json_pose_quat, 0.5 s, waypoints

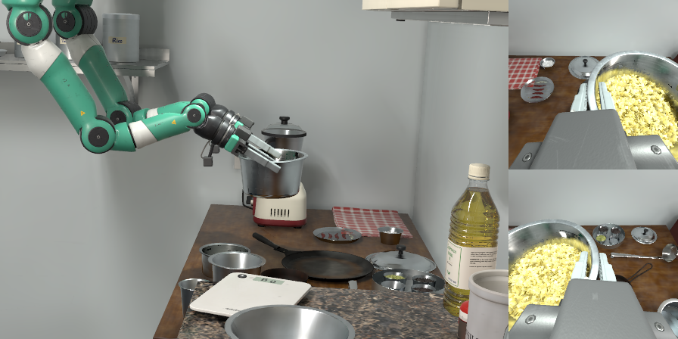R 587 -85 297, 86 7 -50, 1 -99 -13, 18. L 587 87 298, 86 -7 -50, -1 -99 13, 18. Base. Camera 612 -2107 683, -4 98 -19, 100 5 4
{"right": {"position": [0.587, -0.085, 0.297], "rotation": [0.059, -0.865, 0.029, -0.498], "gripper": 0.018}, "left": {"position": [0.587, 0.087, 0.298], "rotation": [0.060, 0.865, 0.030, 0.498], "gripper": 0.018}, "base": [0.000, 0.000, 0.000]}

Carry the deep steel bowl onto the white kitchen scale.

{"right": {"position": [0.588, -0.086, 0.299], "rotation": [0.053, -0.865, 0.031, -0.499], "gripper": 0.000}, "left": {"position": [0.588, 0.086, 0.300], "rotation": [0.053, 0.864, 0.030, 0.499], "gripper": 0.000}, "base": [-0.003, -0.123, 0.003]}
